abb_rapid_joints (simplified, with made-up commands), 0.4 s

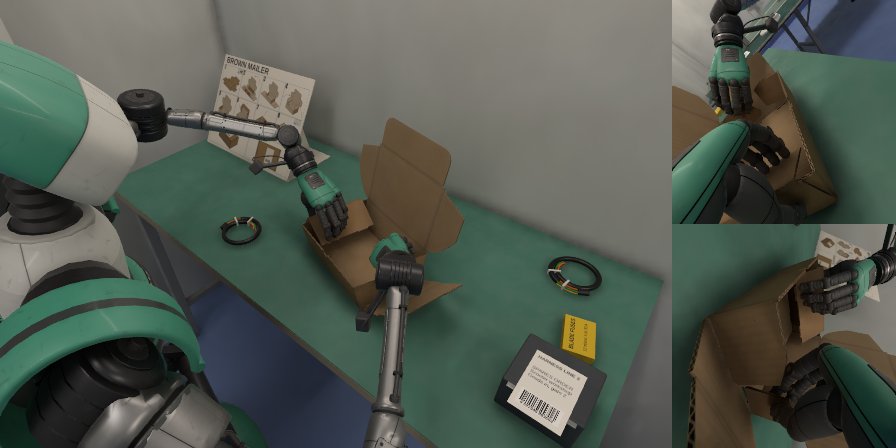R joints 50 50 -44 111 67 -47 -63, 579 -116 60, 69 2 -73, -2 100 1, 0, tips 16 40 123, 25 52 124, 4 52 125, -13 52 122, -28 51 109. L joints 103 51 -103 93 130 -52 -68, 522 105 56, 6 -13 -99, 4 99 -13, 52, tips 15 -14 124, 22 -81 125, 4 -81 125, -13 -77 122, -28 -78 110. Torso joints 187. Base. Camera 150 -533 668, 42 65 -63, 82 -57 -5
T_ROB_R: MoveAbsJ [49.8,50.4,-43.7,110.9,67.2,-47.2,-62.8], v10, fine, tool0;
T_ROB_R: g_MoveTo 0.0;
T_ROB_R: Set_thumb [16.1,40.0,123.3];
T_ROB_R: Set_index [25.2,51.8,124.4];
T_ROB_R: Set_middle [4.2,52.3,124.9];
T_ROB_R: Set_ring [-12.9,52.1,122.4];
T_ROB_R: Set_little [-27.7,50.6,108.9];
T_ROB_L: MoveAbsJ [103.3,50.6,-102.8,93.4,130.2,-51.8,-68.4], v10, fine, tool0;
T_ROB_L: g_MoveTo 51.8;
T_ROB_L: Set_thumb [15.1,-14.2,124.2];
T_ROB_L: Set_index [21.6,-81.4,125.3];
T_ROB_L: Set_middle [4.1,-80.7,124.8];
T_ROB_L: Set_ring [-12.7,-76.7,121.8];
T_ROB_L: Set_little [-27.8,-78.2,109.5];
Set_torso [187.5];
Set_base [0.0,0.0,0.0];

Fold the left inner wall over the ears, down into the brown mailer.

T_ROB_R: MoveAbsJ [42.0,49.4,-43.6,118.1,41.0,-42.5,-47.3], v80, fine, tool0;
T_ROB_R: Set_thumb [19.5,70.3,107.1];
T_ROB_R: Set_index [19.8,36.1,117.3];
T_ROB_R: Set_middle [5.2,41.7,119.9];
T_ROB_R: Set_ring [-12.2,46.2,119.7];
T_ROB_R: Set_little [-27.6,50.5,108.9];
T_ROB_L: MoveAbsJ [103.2,50.4,-102.9,93.2,130.2,-51.8,-68.4], v10, fine, tool0;
T_ROB_L: g_MoveTo 49.4;
T_ROB_L: Set_thumb [16.1,-15.2,125.2];
T_ROB_L: Set_index [21.0,-81.4,125.9];
T_ROB_L: Set_middle [3.6,-78.8,124.8];
T_ROB_L: Set_ring [-12.7,-76.3,121.8];
T_ROB_L: Set_little [-27.8,-78.4,109.5];
